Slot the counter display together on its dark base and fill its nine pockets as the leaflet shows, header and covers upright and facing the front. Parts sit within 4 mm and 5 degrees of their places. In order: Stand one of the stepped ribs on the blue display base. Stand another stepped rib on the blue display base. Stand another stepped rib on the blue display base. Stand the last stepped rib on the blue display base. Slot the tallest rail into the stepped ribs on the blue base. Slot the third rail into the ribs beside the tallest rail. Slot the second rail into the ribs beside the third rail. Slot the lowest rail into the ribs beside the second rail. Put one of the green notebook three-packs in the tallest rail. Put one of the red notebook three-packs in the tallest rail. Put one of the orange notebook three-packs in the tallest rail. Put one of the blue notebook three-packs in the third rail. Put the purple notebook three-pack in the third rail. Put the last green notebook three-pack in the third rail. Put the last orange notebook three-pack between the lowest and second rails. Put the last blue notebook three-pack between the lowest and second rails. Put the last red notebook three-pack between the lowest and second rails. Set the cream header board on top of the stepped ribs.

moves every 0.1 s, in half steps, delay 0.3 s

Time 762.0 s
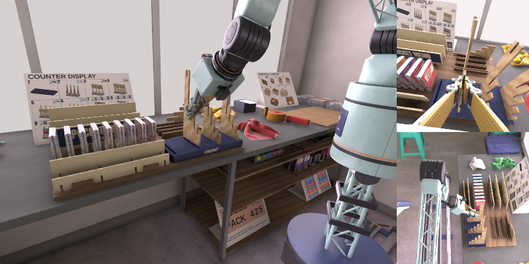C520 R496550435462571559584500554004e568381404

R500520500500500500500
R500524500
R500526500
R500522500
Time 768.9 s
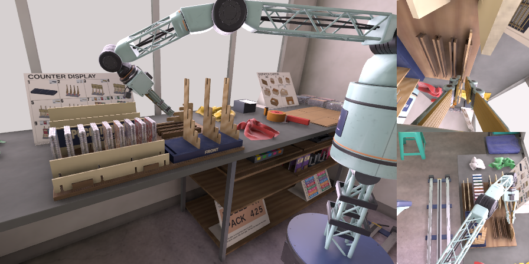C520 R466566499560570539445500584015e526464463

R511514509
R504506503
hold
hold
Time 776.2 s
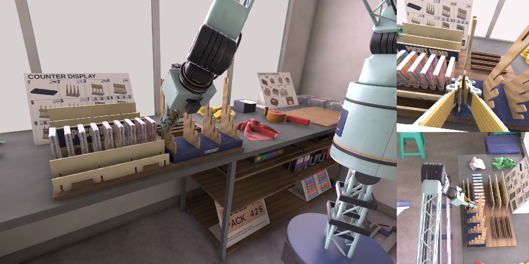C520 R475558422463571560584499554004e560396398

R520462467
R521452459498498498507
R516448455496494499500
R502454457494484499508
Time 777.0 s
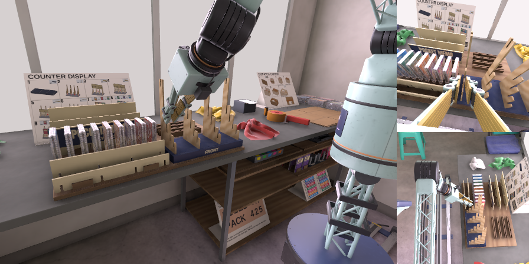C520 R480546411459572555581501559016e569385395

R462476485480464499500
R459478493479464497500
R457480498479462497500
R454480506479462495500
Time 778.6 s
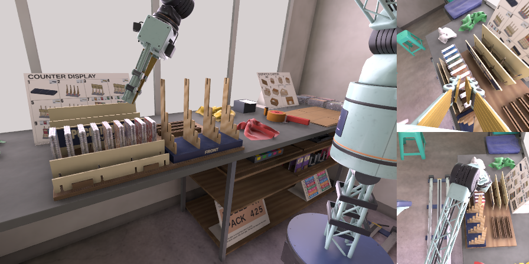C520 R444533420459588476499526597016e561374448

R458512576515468490500
R458514578519470489500
R460516580523472489500
R462516580525476489500
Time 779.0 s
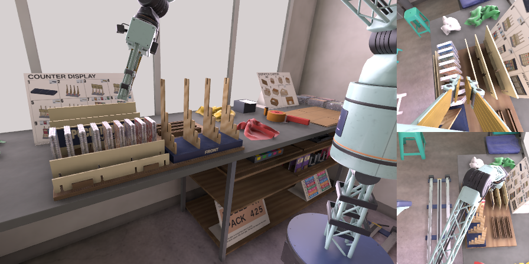C520 R435534435474592472476522594016e552387459

R464518579529478488500
R466516577531480490500
R471514568529484490500
R477512556525490493500
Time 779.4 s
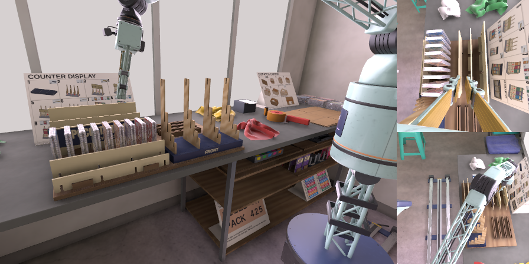C520 R426537451488597481457513590016e542403464

R485510536520494495500
R490506519
R495502507508500501500
hold
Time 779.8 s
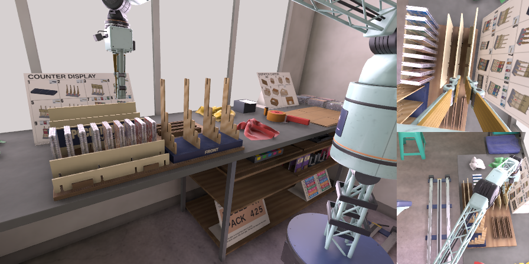C520 R420540466498600497447502585016e535420465

R500502498502500502500
hold
R500500500
B501503500
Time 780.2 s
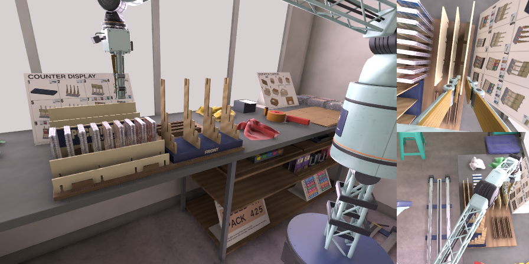C520 R419540468499600502446497584016e534424463

B507513500
B516527500
B522539500
B524544500
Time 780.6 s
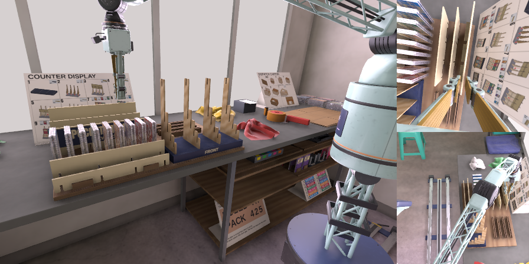C520 R419540468498600503446497584016e534423463

B523540500
B517529500
B507513500
hold
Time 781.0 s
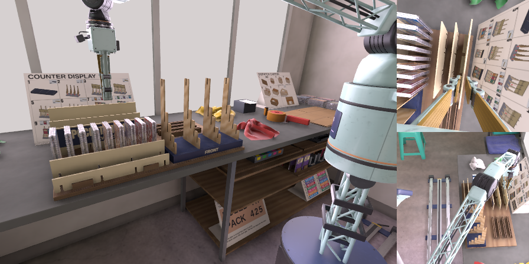C520 R406540459498600502446497584016e521423454

hold
hold
hold
hold
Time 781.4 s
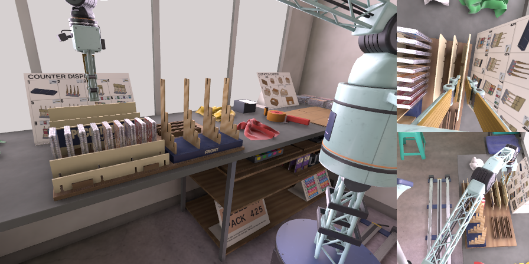C520 R398540454499600503446497584016e513424449

hold
hold
R500504500
R498512502
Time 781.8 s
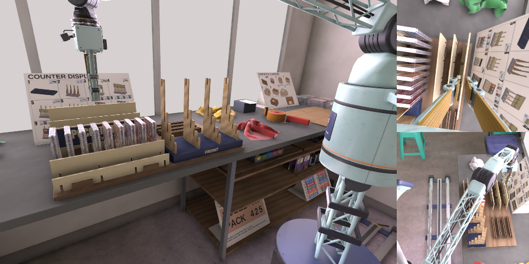C520 R399540455498600503446497584016e513423450

R498522502
R496530503
R498538502
R498540502
R500534502
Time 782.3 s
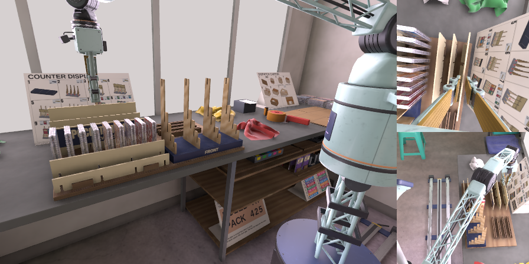C520 R398543455498600503446497584016e513424450

R500522500
R500510500
hold
hold
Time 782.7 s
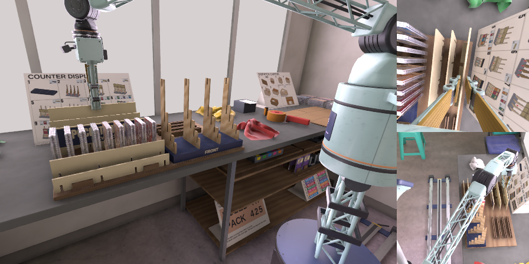C520 R398550455499600503446497584016e511429450

R500500500500500500484
hold
R500500500
hold
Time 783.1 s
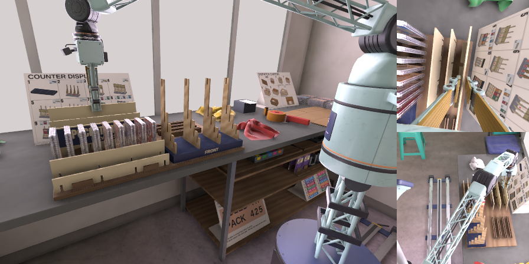C520 R398551455498600503446497584016e511429450

hold
hold
R500494500
R500474500
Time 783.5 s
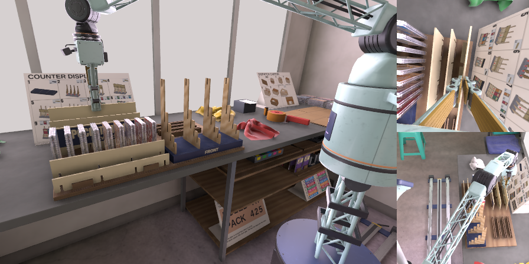C520 R398552455498600503446497584004e511429450

R500448500
R500416500
R498396502498500498500
R499384504
R498388502497500496500
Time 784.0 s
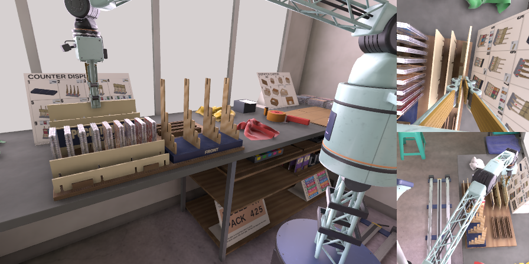C520 R398547455498600503446497584004e512427450

R503398496497500496500
R510410487
R522428469
R532444449500500498500
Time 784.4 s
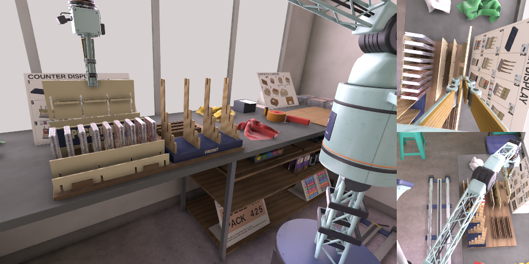C520 R398524456498600501446498584004e515418451

R543468430500500498500
R553484414
R558494407
R560496405
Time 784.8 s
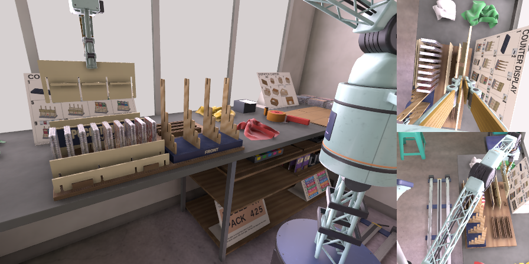C520 R402509450499600500446499584004e519408448

R560496405
R560496405
R560496403
R560498407
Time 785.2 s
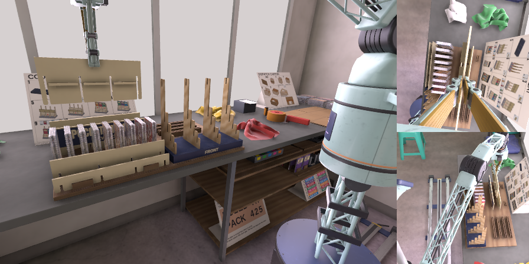C520 R413507431499600501446498584004e528392438

R564498417
R565498431
R571498454
R576498478
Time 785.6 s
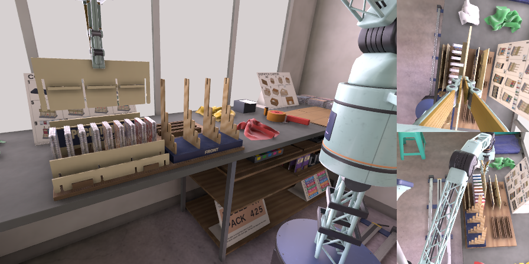C520 R426507412499600501446498584004e536381427

R581498505
R586498527
R589498547
R593498560
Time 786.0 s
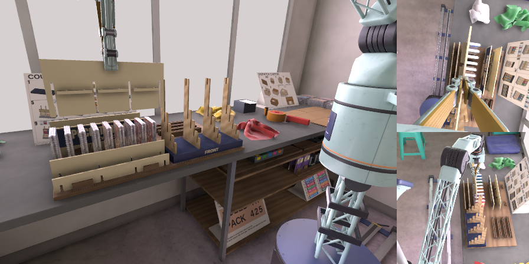C520 R441507401498600501446498584004e546370422

R593496564
R593498564
R593498564
R594500566
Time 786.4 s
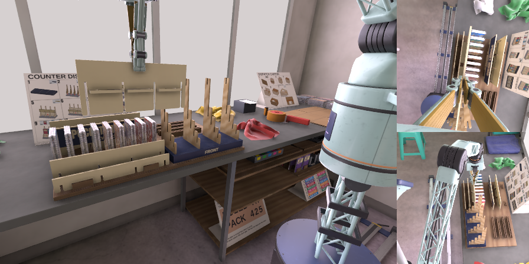C520 R459507409498600500446499584004e557357427

R594498566
R593498564
R593500564
R589500563
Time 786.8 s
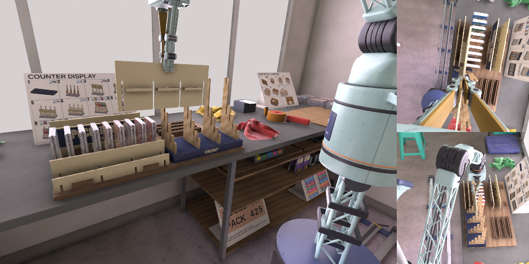C520 R478508423498600499446499584004e569346434

R568504559
R544508555
R518512542
R502510528
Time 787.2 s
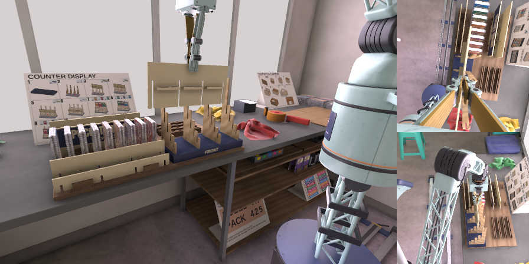C520 R497508436498600499446500584004e581338441

R496504515
hold
hold
hold
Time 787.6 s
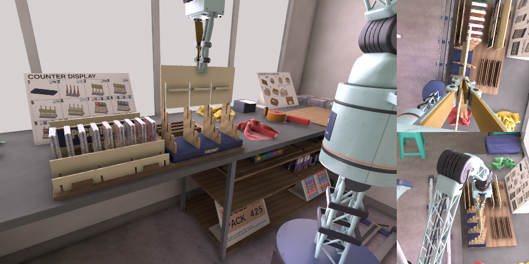C520 R503510445500600499446501584004e582337446

R500506500
R500516502
R498528502
R498536502
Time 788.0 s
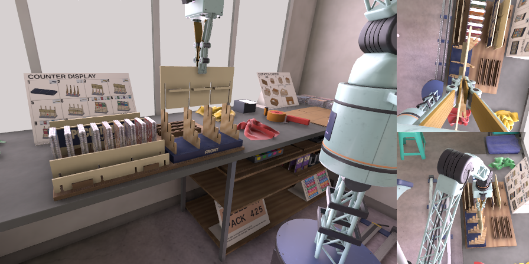C520 R503510446500600500446500584004e581337446

R498540502
R500542502
R500544500
R500544500
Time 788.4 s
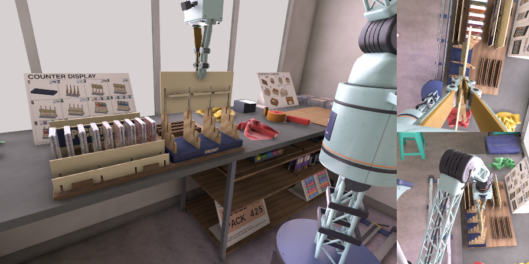C520 R503515446500600500446500584004e578340446

R500552500
R502556500
R500556500
R500550500
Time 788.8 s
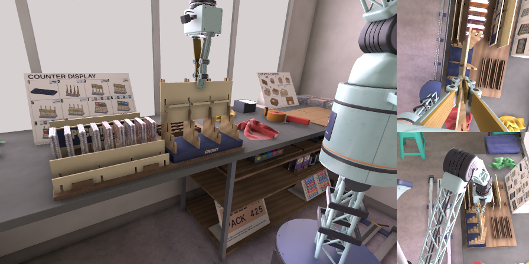C520 R503525446500600500446500584004e571344446

R500548500
R500546500
R502538500
R500526500
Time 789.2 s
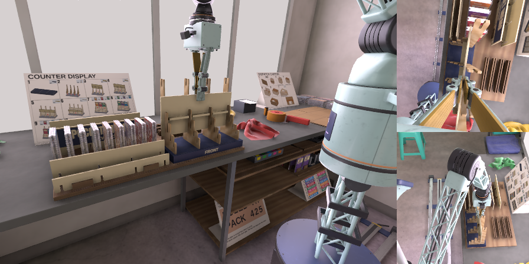C520 R503536446500600500446500584004e563351446

hold
R500502500
hold
hold
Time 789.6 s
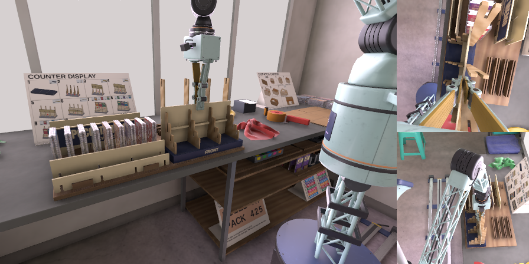C520 R503545446500600500446500584004e557355446

hold
R500502500500500500510
R500502500500500500508
hold
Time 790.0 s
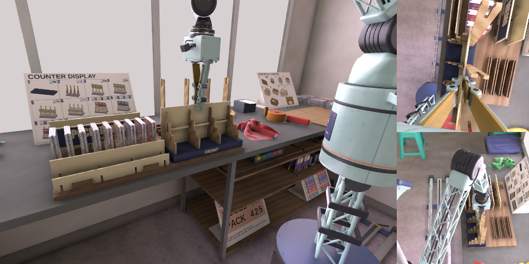C520 R503545446500600500446500584004e557356446

hold
R500498500
R500484500
R500466500
R499442506
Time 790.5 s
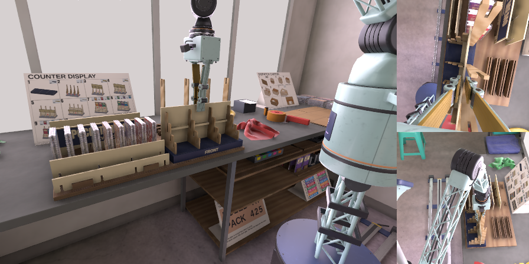C520 R503545446500600500446500584014e557356446

R492430517
R472450548500500500503
R449482573500500500503
R425510577500500498503
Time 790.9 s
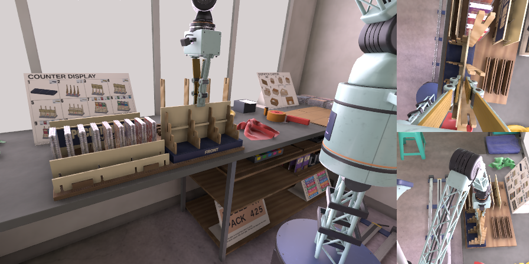C520 R502538447500600500446500584014e562352446

R411518558
R398522522504500501500
R391526488
R390526462
